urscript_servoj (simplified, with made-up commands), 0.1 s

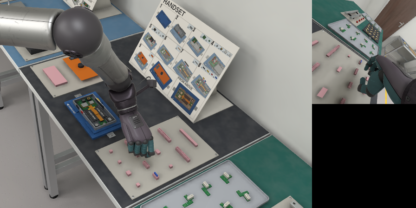R joints 54 81 40 97 65 -68 -34, 458 -261 58, -1 0 -100, -2 -100 0, 13, tips 17 27 106, 18 67 107, 6 43 74, -10 40 66, -22 39 59. Torso joints 867. Base. Camera -64 -952 979, 48 59 -64, 81 -58 7
servoj([0.9411, 1.4214, 0.7034, 1.6859, 1.1276, -1.1840, -0.5904])
rq_move(221)
set_thumb([0.017, 0.027, 0.106])
set_index([0.018, 0.067, 0.107])
set_middle([0.006, 0.043, 0.074])
set_ring([-0.010, 0.040, 0.066])
set_little([-0.022, 0.039, 0.059])
set_torso([0.867])
set_base([0.000, 0.000, 0.0000])

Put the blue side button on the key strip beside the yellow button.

servoj([1.0004, 1.4479, 0.6743, 1.5579, 1.1107, -1.0844, -0.7077])
set_middle([0.006, 0.043, 0.073])
set_little([-0.021, 0.039, 0.059])
set_torso([0.865])
